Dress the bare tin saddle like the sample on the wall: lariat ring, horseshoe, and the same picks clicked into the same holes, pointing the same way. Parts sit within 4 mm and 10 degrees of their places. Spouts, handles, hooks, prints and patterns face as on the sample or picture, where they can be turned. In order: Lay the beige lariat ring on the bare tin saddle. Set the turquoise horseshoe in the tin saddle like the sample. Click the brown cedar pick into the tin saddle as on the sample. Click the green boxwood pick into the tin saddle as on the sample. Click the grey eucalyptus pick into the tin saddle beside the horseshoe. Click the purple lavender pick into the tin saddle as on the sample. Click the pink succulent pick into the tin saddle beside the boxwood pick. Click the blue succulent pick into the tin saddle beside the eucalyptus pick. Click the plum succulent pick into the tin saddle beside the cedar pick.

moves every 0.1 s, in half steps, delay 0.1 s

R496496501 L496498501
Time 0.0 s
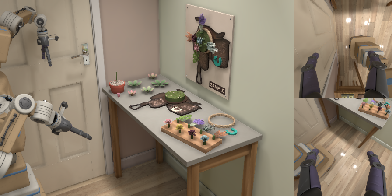C525 R419684572527574562591502459126t500426646i500574647e370664498 L347668758500600500547500412126t500575646i500426647e325598706

R498492501e497490499 L496494501
R498484501e484472496 L496486501e509494503
R496472501e475452493 L496472501e516486505
R496458501e473438494 L497460499e516474505
R496446501e477430494 L498448501e509466508
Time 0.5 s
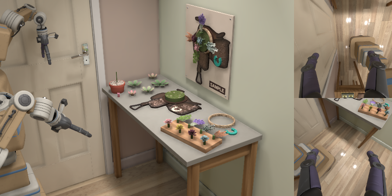C525 R419680572527574562591502459126t500426646i500574647e367659497 L347663759500600500547500412126t500575646i500426647e327597706

R497440499e484430496 L496442501e499460511
R498446501e487436498 L496448501e496458508
R496452501e489442497 L496456501e497458505
R496454501e489444497 L498456501e499458503
R498456501e489446499 L498456501e499458503
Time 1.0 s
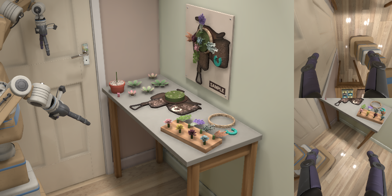C525 R418666572527574562591502459126t500426646i500574647e363641496 L347650758500600500547500412126t500575646i500426647e327586708

R498454501e489444499 L498454501e499456503
R496450501e489442499 L496452501e497456503
R496452501e491444499 L496454501e499458503
R496454501e492444500 L496456501e499458503
R498456501e492444500 L496458501e499458503
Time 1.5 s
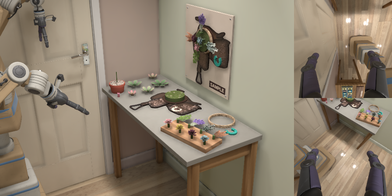C525 R419655572527574562591502459126t500426646i500574647e360626496 L347639758500600500547500412126t500575646i500426647e326575708

R498456501e492444500 L496458501e499458503
R498456501e490442501 L496458501e501458502
R496460501e487442500 L498462501e504460499
R496470501e487448500 L498472501e510466497
R496482501e488464502 L496484501e508480498
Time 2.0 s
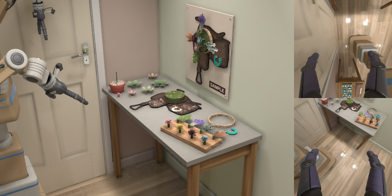C525 R419644572527574562591502459126t500426646i500574647e357611496 L348628758500600500547500412126t500575646i500426647e326563708

Re494482502
hold
hold
hold
hold
B503500498
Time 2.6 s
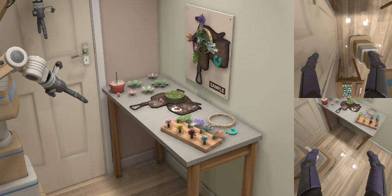C525 R419643572527574562591502459126t500426646i500574647e356606496 L347627759500600500547500412126t500575646i500426647e327561708

B507499495
B511498491
B516498487
B521497483
B525496480
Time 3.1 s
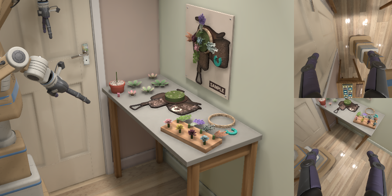C525 R422643570529574561590502456126t500426646i500574647e357606497 L356627759500600500545500411126t500575646i500426647e333561709

B529495477
B532495474
B536494471
B540494468
B542493466
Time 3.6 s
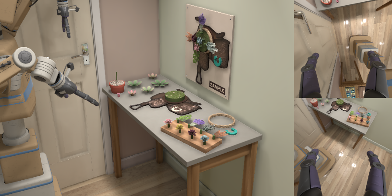C525 R432643566534574558585502448126t500426646i500574647e360606498 L384627760500600500536500407126t500575646i500426647e355561712

B546492463
B547492462
R497498499 B550492460
B551492459
B554491457
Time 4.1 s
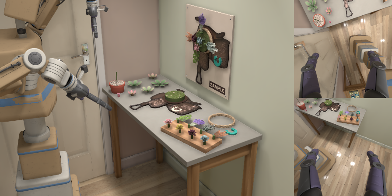C525 R446643558542574553577502437126t500426646i500574647e366606500 L426627756500600500523500403126t500575646i500426647e389561713

B554490456
B554490456
B553491457
L494496500 B554491457
B554491457
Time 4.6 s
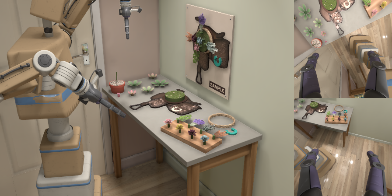C525 R461643545550574546566502425126t500426646i500574647e372606502 L472627745500600500507500400126t500575646i500426647e429561708

B552491458
B549491460
B549491460
B546492463
B543493465
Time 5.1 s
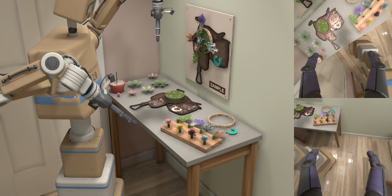C525 R473643532556574538554502416126t500426646i500574647e378606502 L514627728500600500493500400126t500575646i500426647e466561697

B541494467
B537494471
B533495474
B530495476
B526496478
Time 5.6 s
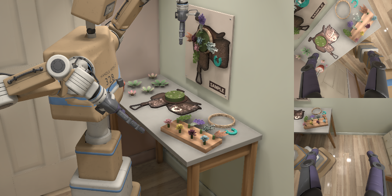C525 R481643521560574532545502411126t500426646i500574647e384607502 L543627711500600500482500402126t500575646i500426647e493561685

B522497482
B518498486
B513498490
B508498494
B504499497
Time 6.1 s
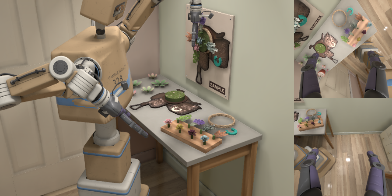C525 R484643516561574528540502408126t500426646i500574647e386607502 L556627702500600500476500403126t500575646i500426647e506561678

hold
hold
hold
hold
hold
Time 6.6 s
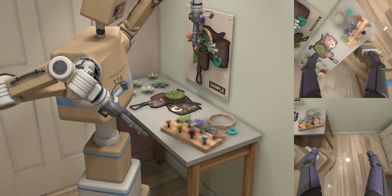C525 R484643515562574528540502408126t500426646i500574647e387606501 L557627702500600500476500403126t500575646i500426647e508561677

hold
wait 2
L497500505
L498502507503498501500
L500506513503494503500
L499510517506492505500
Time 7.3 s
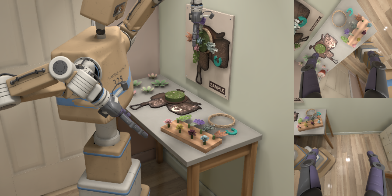C525 R484643515562574528540502408126t500426646i500574647e387606501 L557628702500600501477501403126t500575646i500426647e508561677

L497514524508488506500
L497516530513484507500e523520493
L497518537515482508500e529526493
L498522540518480509500e532528494
L495526545520478511500e534532494
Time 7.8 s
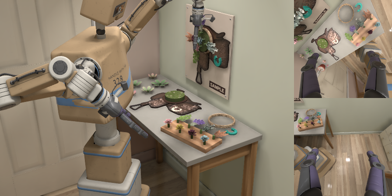C525 R484643515561574528540502408126t500426646i500574647e387607501 L557632708493599509488508401126t500575646i500426647e513565676

L493526550524476511500e537538493
L489526554527474513500e537542493
L489526558531472513500e539548492
L487524560535470512500e539554492
L486522563540470513500e539562490
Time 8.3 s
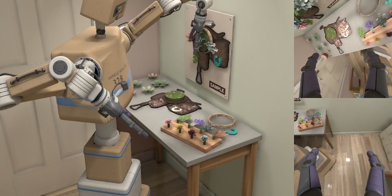C525 R484643515562574528540502408126t500426646i500574647e387606501 L555638721479594527508530405126t500575646i500426647e522575675

L484520564544470514500e537568491
L484516564548472512500e534572489
L484512564554474511500e534580489
L485506561558478511500e532590490
L488504556562480510500e529596491
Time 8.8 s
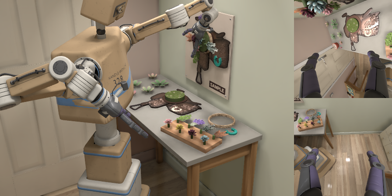C525 R484643515561574528540502408126t500426646i500574647e387607501 L551643738459574554525566429126t500575646i500426647e531592673

L491500551566484509500e523600493
L496496543567490509500e515602495
L503494537572498509500e506612494
L510496526574504509500e497614497
L517498514573512507500e489612499
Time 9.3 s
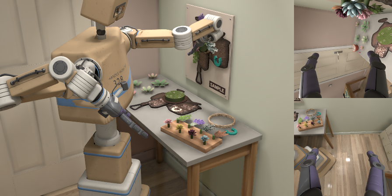C525 R484643515561574528540502408126t500426646i500574647e387607501 L550642750447529579525595482126t500575646i500426647e536619671

L524506503573520507500e480616502
L534506489576530508500e468620504
L552494465581542511500e460616506
L576470433587552517500e457600511
L588450404587558517500e462578518
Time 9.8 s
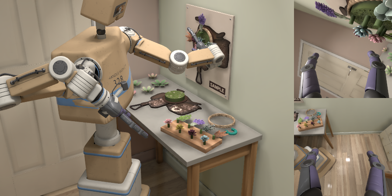C525 R484643515561574528540502408126t500426646i500574647e387607501 L559640749466468588524588541126t500575646i500426647e530648672

L578436399581558504500
L560420417572560484500
L543404443561568467500
L533396450551576461500
L534400433548586466500
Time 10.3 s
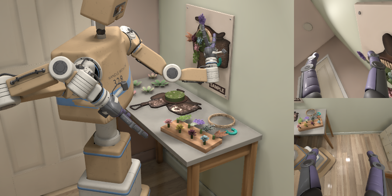C525 R484643515561574528540502408126t500426646i500574647e387606501 L578621725499416554559543568126t500575646i500426647e524662679

L535414410550592478500
L535434418554576498500e479532594
L529450464557530516500e467528631
L517456514562478525500e458514655
L506456525568448523500e449494660
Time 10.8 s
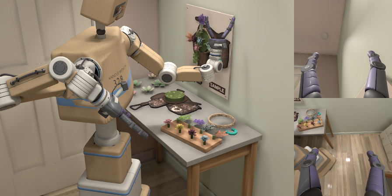C525 R484643515561574528540502408126t500426646i500574647e387607501 L588603706512401510595514528126t500575646i500426647e520669700

L498460501578440516500e443476654
L493474463589440510500e440458644
L488498428600444505500e439438636
L479528404608450498500e440420623
L468564390618458489500e444404609
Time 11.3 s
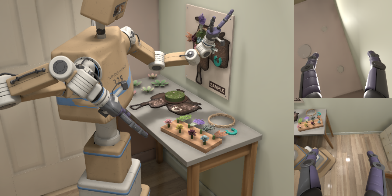C525 R484643515561574528540502408126t500426646i500574647e387606501 L589598700533418454569488571126t500575646i500426647e505663737

L456598390624472481500e450392591
L442642392635484477500e460380575
L444674406628496488500
L465660435595500504500
L486624462562498512500e519466500
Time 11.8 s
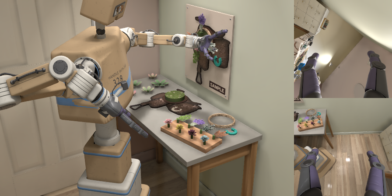C525 R484643515561574528540502408126t500426646i500574647e387607501 L579632671543492410549418530126t500575646i500426647e495638758

L495598476546496515500e527480492
L494592487544494514500e525480492
L491588497545496511500e526484490
L488584508547496509500e526484490
L488576516544496507500e522484491
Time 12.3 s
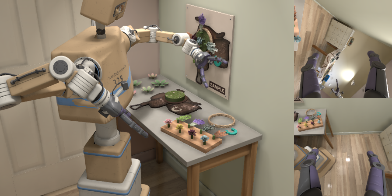C525 R484643515561574528540502408126t500426646i500574647e387606501 L577663666544538419558419493126t500574646i500426647e500632756

L487572527545496505500e520482492
L488564535545498503500e522484489
L488558543547498502500e522482489
L490548549544498501500e517482493
L492540555544498499500e513478496
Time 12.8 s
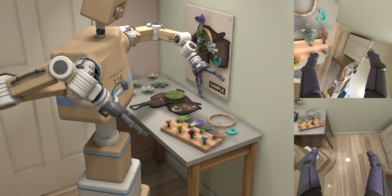C525 R484643515561574528540502408126t500426646i500574647e387607501 L574682674544568441561429464126t500575646i500426647e505628754

L492532557541500498500e511478496
L494526561541500496500e511480495
L495518560539500496500e511478496
L495512560536500495500e509478495
L497508559534500496500e508482493
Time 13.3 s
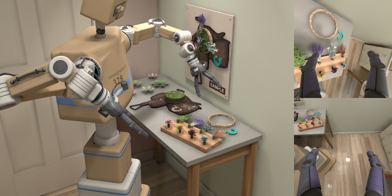C525 R484643515562574528540502408126t500426646i500574647e387606501 L573691689547583469559445441126t500574646i500426647e508623753

L498504555530498497500e509486495
L498500553528500496500e505484496
L498496549526500496500e506486498
L499494544524500497500e507488496
L499494538520500498500e507488496
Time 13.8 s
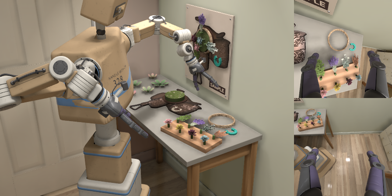C525 R484643515561574528540502408126t500426646i500574647e387607501 L573693704550586492557460428126t500575646i500426647e508618753

L497494532518500497500e503490497
L498494528514500498500e504494499
L498494521510500499500e501492497
L496494516508500498500
L499494509506500498500
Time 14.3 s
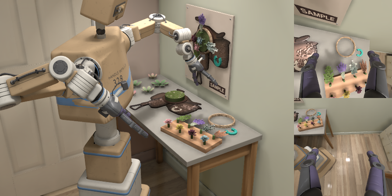C525 R484643515561574528540502408126t500426646i500574647e387607501 L573692713552585504556470423126t500575646i500426647e509616752

hold
L498498501
hold
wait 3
L498496501
L496494501
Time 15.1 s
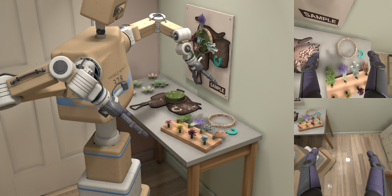C525 R484643515561574528540502408126t500426646i500574647e387607501 L573691714552585506556471422126t500575646i500426647e509616752

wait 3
Lt500501500i500499500
Lt500507496i500493496
Lt500517490i500483491
Lt500523484i500476485
Lt500521484i500478485
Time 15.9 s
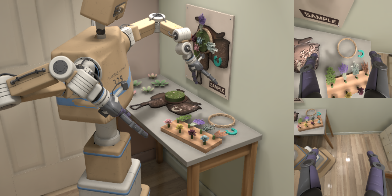C525 R484643515561574528540502408126t500426646i500574647e387607501 L573691714552585506556471423126t500581642i500420644e508616752

Lt500513488
Lt500505494i500493494
Lt500501498
hold
L504504499t500495504i500506504
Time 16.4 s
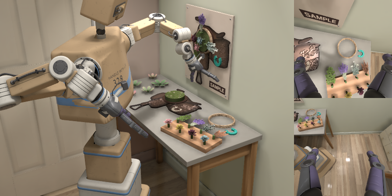C525 R484643515561574528540502408126t500426646i500574647e387607501 L573691714552585506556471422126t500601627i500398629e508616752

L512520492504498501500
L524540484509498503500t500495504
L539562476516498505500t500498502i500502501
L551576468521496506500t500496503i500506504
L554584465521496506500t500499501i500502501
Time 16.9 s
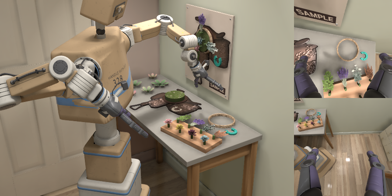C525 R484643515561574528540502408126t500426646i500574647e387607501 L580701710550586514558479421126t500596631i500404633e518617745

L554590465521496506500t500496502i500507504
L551590468521496506500t500499501i500500499
L545588469518496505500t500496503i500506504
L533576477513498502500t500501500i500498498
L519560488509500501500
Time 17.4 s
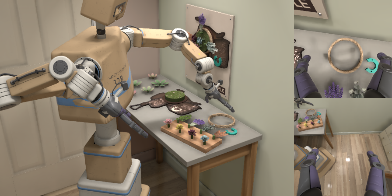C525 R485643515561574528540502408126t500426646i500574647e387607501 L593725702543585531562497422126t500592634i500410636e535630716

L509542495t500502499
L504526499i500498499
L501510502
hold
hold
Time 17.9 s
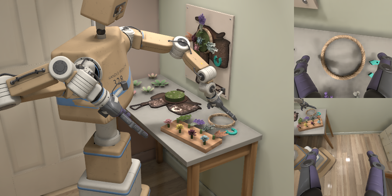C525 R484643515562574528540502408126t500426646i500574647e387607501 L595733700543584534562500421126t500594633i500407634e536638706

hold
hold
L499498503
hold
hold
L499498503
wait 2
L499514503
L499530503
L498536501501500502500
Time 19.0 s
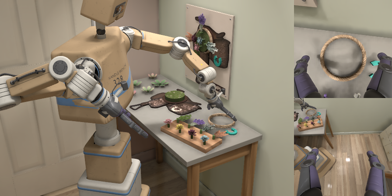C525 R484643515561574528540502408126t500426646i500574647e387607501 L595735701543584533562500422126t500594633i500407634e536639706

L498532501
L498526501
L499518503
L497510503
hold
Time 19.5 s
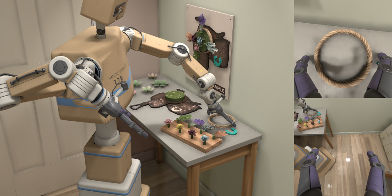C525 R484643515561574528540502408126t500426646i500574647e387607501 L595743701542584534562501422126t500594633i500407634e534645701

hold
Lt500494505i500506505
Lt500488509i500512509
Lt500488509i500511508
Lt500487508i500515509
Lt500496502i500504502
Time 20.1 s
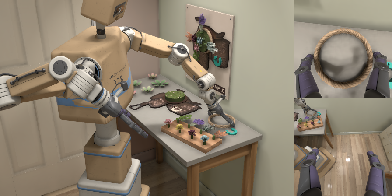C525 R484643515561574528540502408126t500426646i500574647e387607501 L595743701542584534562500422126t500584641i500415641e534645701

Li500509503
Lt500494502i500514506
Lt500492503i500517506
L498498501i500515506
Lt500490504i500515506
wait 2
L499478503
L495454506499498498500
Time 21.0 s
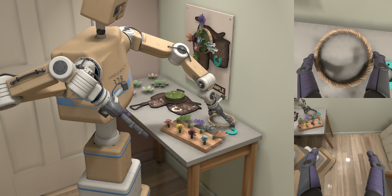C525 R484643515561574528540502408126t500426646i500574647e387607501 L595743701542584534562501422126t500582641i500418642e534645701

L484430522499494498500
L469424541498488501500
L451438565497482503500e493448571
L438460584497476503500
L430482591497474503500
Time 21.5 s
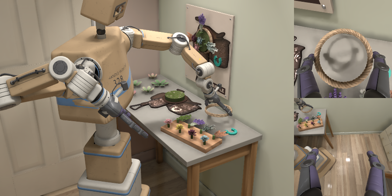C525 R484643515561574528540502408126t500426646i500574647e387607501 L590728708540584536568499426126t500582641i500418642e535633715

L430492593497472503500
L428498593499472504500
L426498594499472504500
L430498593501474502500
L428498593500472500500
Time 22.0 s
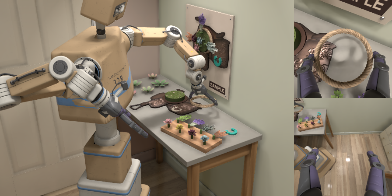C525 R484643515561574528540502408126t500426646i500574647e387607501 L572726732529586542583500444126t500582641i500418642e526630734

L428500591500472500500
L430500591501474502500
L430498593503474501500
L430498593504472501500
L431500588504474499500
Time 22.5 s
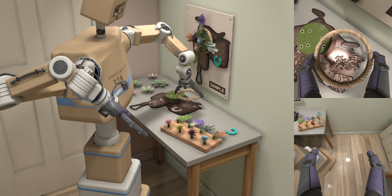C525 R484643515561574528540502408126t500426646i500574647e387607501 L553726757517586548594500466126t500582641i500418642e512628749

L432504586504474499500
L441510575504478499500
L455514558504484499500
L469518537502490499500i500514505
L483518518502494499500
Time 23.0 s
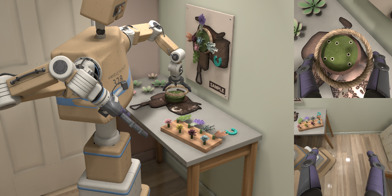C525 R484643516561574528540502408126t500426646i500574647e387607501 L538729777507584553599500486126t500582641i500418642e502628756

L494510506
hold
hold
hold
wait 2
L499498496
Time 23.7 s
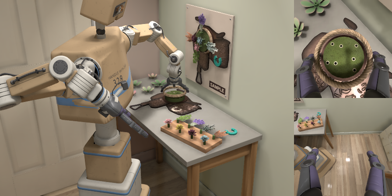C525 R484643516561574528540502408126t500426646i500574647e387607501 L536732780506584554599500489126t500582641i500418642e502629756

hold
hold
hold
L498510501
L499524503498502501500
L501530502e517510488
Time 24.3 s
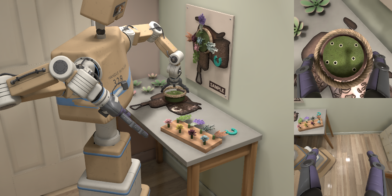C525 R484643515561574528540502408126t500426646i500574647e387607501 L536733779506584554599500489126t500582641i500418642e502629756

L500528500
L500522500
L496518501
L496510499
L497502499
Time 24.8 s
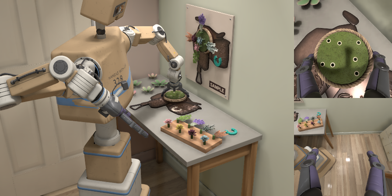C525 R484643515561574528540502408126t500426646i500574647e387607501 L536740780506584554599500488126t500582641i500418642e506633753

hold
hold
L488498495t500490505i500513506
L480496489
L475496487
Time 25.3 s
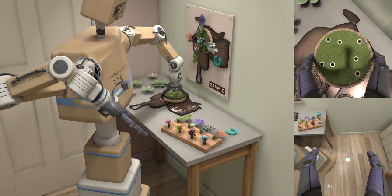C525 R485643515561574528540502408126t500426646i500574647e387607501 L535741779506584554599500488126t500582641i500418642e506633753

L473498487
L476498489
L480498489
L487498493
hold
